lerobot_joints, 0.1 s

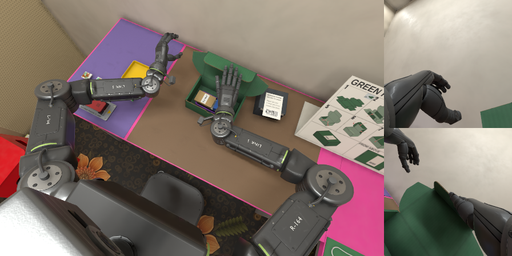R joints 86 32 -109 114 -11 -70 100, 589 -24 967, 72 11 -69, 65 24 72, 25, tips 47 87 62, 23 121 81, 4 129 85, -15 121 82, -33 102 73. L joints 63 52 -83 105 -36 -62 144, 656 214 1010, 90 -28 -34, -44 -53 -72, 50, tips 12 -8 105, 17 -71 106, 3 -70 105, -11 -71 102, -23 -72 92. Torso joints 681. Base. Camera 208 -53 1556, 29 12 -95, 44 -90 2
{"right_j1.pos": 86.2, "right_j2.pos": 32.2, "right_j3.pos": -108.6, "right_j4.pos": 114.0, "right_j5.pos": -11.3, "right_j6.pos": -69.8, "right_j7.pos": 100.2, "right_grip.pos": 32, "right_thumb_x.pos": 46.7, "right_thumb_y.pos": 87.0, "right_thumb_z.pos": 62.4, "right_index_x.pos": 22.8, "right_index_y.pos": 120.8, "right_index_z.pos": 81.5, "right_middle_x.pos": 3.8, "right_middle_y.pos": 129.5, "right_middle_z.pos": 85.0, "right_ring_x.pos": -14.6, "right_ring_y.pos": 120.5, "right_ring_z.pos": 82.1, "right_little_x.pos": -33.5, "right_little_y.pos": 102.0, "right_little_z.pos": 73.2, "left_j1.pos": 63.2, "left_j2.pos": 52.1, "left_j3.pos": -82.7, "left_j4.pos": 105.0, "left_j5.pos": -36.0, "left_j6.pos": -61.6, "left_j7.pos": 143.8, "left_grip.pos": 62, "left_thumb_x.pos": 12.3, "left_thumb_y.pos": -8.2, "left_thumb_z.pos": 104.7, "left_index_x.pos": 17.4, "left_index_y.pos": -70.7, "left_index_z.pos": 105.6, "left_middle_x.pos": 3.3, "left_middle_y.pos": -70.4, "left_middle_z.pos": 105.4, "left_ring_x.pos": -10.8, "left_ring_y.pos": -70.7, "left_ring_z.pos": 102.3, "left_little_x.pos": -23.3, "left_little_y.pos": -72.5, "left_little_z.pos": 91.8, "t1.pos": 681.5, "forward.pos": 0.0, "left.pos": 0.0, "turn_left.pos": 0.0}

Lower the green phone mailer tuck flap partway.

{"right_j1.pos": 91.8, "right_j2.pos": 36.6, "right_j3.pos": -105.7, "right_j4.pos": 120.1, "right_j5.pos": -1.3, "right_j6.pos": -68.2, "right_j7.pos": 97.2, "right_grip.pos": 31, "right_thumb_x.pos": 46.7, "right_thumb_y.pos": 87.0, "right_thumb_z.pos": 62.5, "right_index_x.pos": 22.8, "right_index_y.pos": 121.8, "right_index_z.pos": 79.9, "right_middle_x.pos": 3.8, "right_middle_y.pos": 129.0, "right_middle_z.pos": 85.7, "right_ring_x.pos": -14.4, "right_ring_y.pos": 120.3, "right_ring_z.pos": 82.5, "right_little_x.pos": -34.4, "right_little_y.pos": 104.1, "right_little_z.pos": 68.7, "left_j1.pos": 63.1, "left_j2.pos": 52.1, "left_j3.pos": -82.7, "left_j4.pos": 105.0, "left_j5.pos": -36.0, "left_j6.pos": -61.6, "left_j7.pos": 143.8, "left_grip.pos": 62, "left_thumb_x.pos": 12.1, "left_thumb_y.pos": -8.0, "left_thumb_z.pos": 104.7, "left_index_x.pos": 17.3, "left_index_y.pos": -71.0, "left_index_z.pos": 105.6, "left_middle_x.pos": 3.3, "left_middle_y.pos": -70.9, "left_middle_z.pos": 105.4, "left_ring_x.pos": -10.9, "left_ring_y.pos": -71.1, "left_ring_z.pos": 102.2, "left_little_x.pos": -23.3, "left_little_y.pos": -72.5, "left_little_z.pos": 91.8, "t1.pos": 682.4, "forward.pos": -0.2, "left.pos": 0.0, "turn_left.pos": 0.0}
